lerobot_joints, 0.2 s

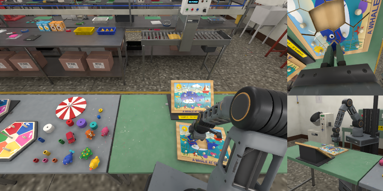R joints -5 29 127 1 23 82, 409 31 84, 0 1 -100, -98 -20 0, 11. Torso joints 548. Base. Camera 13 197 776, 63 26 -74, 38 -92 0
{"j1.pos": -4.7, "j2.pos": 29.5, "j3.pos": 127.3, "j4.pos": 1.2, "j5.pos": 23.3, "j6.pos": 82.1, "grip.pos": 11, "t1.pos": 548.4, "forward.pos": 0.0, "left.pos": 0.0, "turn_left.pos": 0.0}

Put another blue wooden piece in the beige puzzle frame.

{"j1.pos": 2.3, "j2.pos": 32.2, "j3.pos": 122.8, "j4.pos": -0.1, "j5.pos": 24.8, "j6.pos": 91.2, "grip.pos": 0, "t1.pos": 548.4, "forward.pos": 0.0, "left.pos": 0.0, "turn_left.pos": 0.0}
